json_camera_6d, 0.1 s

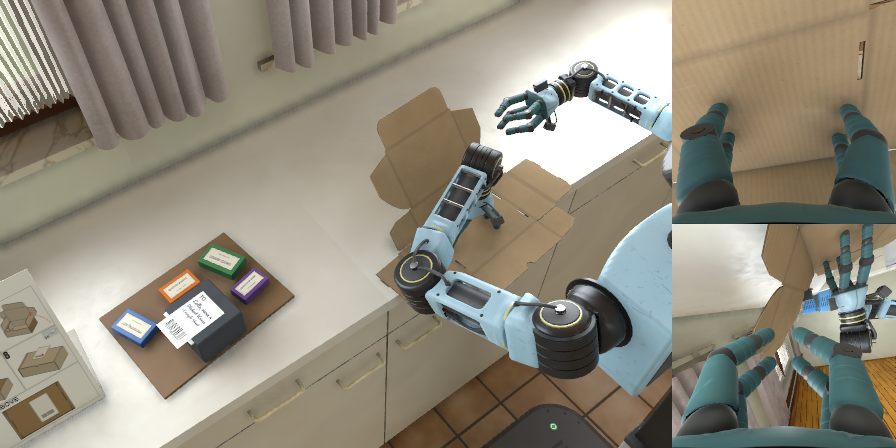R 410 -247 1473, -87 48 -8, 34 49 -80, 18, tips 18 -17 132, 19 17 131, -19 17 131, -19 -17 131. L 310 15 1425, 5 65 76, -88 39 -27, 112, tips 19 66 131, 19 -67 131, -19 -66 131, -19 65 131. Base. Camera 1119, -5 -65 -76
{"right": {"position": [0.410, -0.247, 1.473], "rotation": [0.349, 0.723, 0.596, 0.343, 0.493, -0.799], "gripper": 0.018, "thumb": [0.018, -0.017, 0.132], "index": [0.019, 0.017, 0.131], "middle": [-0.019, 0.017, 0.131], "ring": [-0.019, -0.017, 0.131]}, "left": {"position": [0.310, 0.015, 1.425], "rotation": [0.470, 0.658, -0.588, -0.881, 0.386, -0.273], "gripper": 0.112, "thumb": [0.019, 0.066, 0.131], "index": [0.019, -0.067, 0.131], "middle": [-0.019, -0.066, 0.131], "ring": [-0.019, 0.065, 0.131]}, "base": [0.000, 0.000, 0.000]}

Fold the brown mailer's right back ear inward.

{"right": {"position": [0.410, -0.248, 1.475], "rotation": [0.349, 0.724, 0.595, 0.343, 0.492, -0.800], "gripper": 0.018, "thumb": [0.018, -0.017, 0.132], "index": [0.019, 0.017, 0.132], "middle": [-0.019, 0.017, 0.131], "ring": [-0.019, -0.017, 0.131]}, "left": {"position": [0.310, 0.020, 1.431], "rotation": [0.467, 0.656, -0.593, -0.883, 0.379, -0.276], "gripper": 0.102, "thumb": [0.019, 0.061, 0.132], "index": [0.019, -0.062, 0.133], "middle": [-0.019, -0.064, 0.133], "ring": [-0.019, 0.060, 0.132]}, "base": [0.000, 0.000, 0.000]}
